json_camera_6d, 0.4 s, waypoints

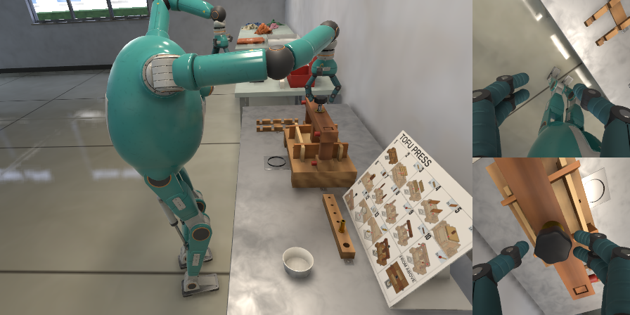R 327 -229 1123, 5 86 51, -91 -17 38, 57, tips 0 -38 145, 12 36 147, -12 36 146. L -70 -468 1487, 5 86 51, 71 33 -62, 56, tips 0 37 146, 12 -36 147, -12 -36 146. Base. Camera 1418, -5 -86 -51
{"right": {"position": [0.327, -0.229, 1.123], "rotation": [-0.413, 0.482, -0.773, -0.909, -0.168, 0.381], "gripper": 0.057, "thumb": [0.000, -0.038, 0.145], "index": [0.012, 0.036, 0.147], "middle": [-0.012, 0.036, 0.146]}, "left": {"position": [-0.070, -0.468, 1.487], "rotation": [0.700, -0.398, 0.593, 0.712, 0.326, -0.622], "gripper": 0.056, "thumb": [0.000, 0.037, 0.146], "index": [0.012, -0.036, 0.147], "middle": [-0.012, -0.036, 0.146]}, "base": [0.000, 0.000, 0.000]}

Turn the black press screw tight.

{"right": {"position": [0.326, -0.229, 1.124], "rotation": [0.317, 0.463, -0.828, -0.947, 0.203, -0.250], "gripper": 0.045, "thumb": [0.000, -0.030, 0.145], "index": [0.012, 0.028, 0.147], "middle": [-0.012, 0.028, 0.146]}, "left": {"position": [-0.070, -0.468, 1.488], "rotation": [0.700, -0.397, 0.593, 0.712, 0.327, -0.621], "gripper": 0.056, "thumb": [0.000, 0.038, 0.146], "index": [0.012, -0.036, 0.147], "middle": [-0.012, -0.036, 0.146]}, "base": [0.000, 0.000, 0.000]}
